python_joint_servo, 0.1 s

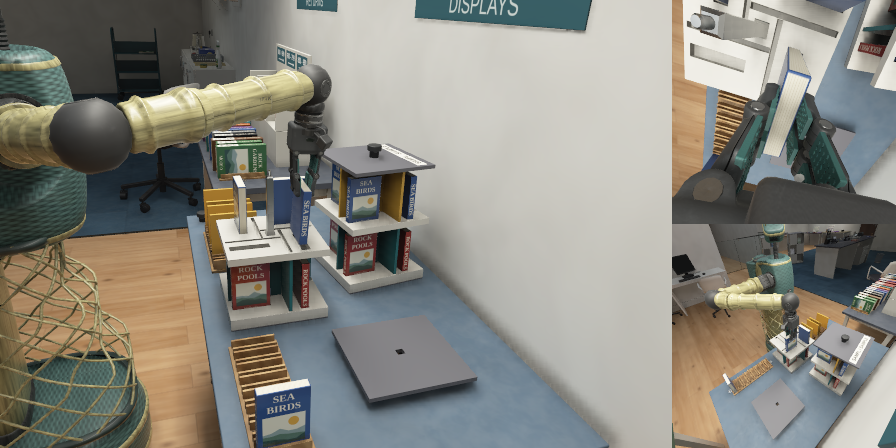R joints 123 71 64 102 -75 -96 -55, 671 -492 336, -6 4 -100, 99 -9 -6, 20. Torso joints 602. Base. Camera 275 -1562 725, 38 84 -39, 92 -40 4
arm.servo_j([2.148, 1.234, 1.125, 1.775, -1.307, -1.669, -0.967])
arm.gripper.move(0.020)
torso.move(0.602)
base.move(0.000, 0.000, 0.000)

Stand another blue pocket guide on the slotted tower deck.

arm.servo_j([2.149, 1.235, 1.126, 1.776, -1.306, -1.670, -0.967])
arm.gripper.move(0.000)
